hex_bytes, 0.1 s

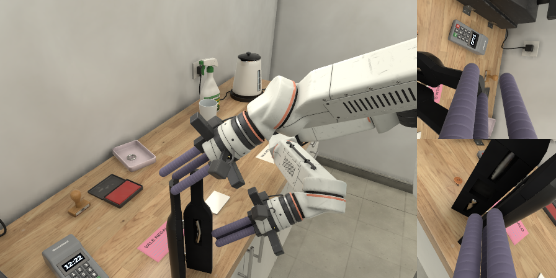R 25 547 480, -89 45 -7, -45 -88 13, 9. L -66 370 464, -79 61 -2, -61 -79 -5, 29. Camera 680, 0 52 86, 100 0 0

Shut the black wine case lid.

8568008267E977888EFFF800800800800800800D94
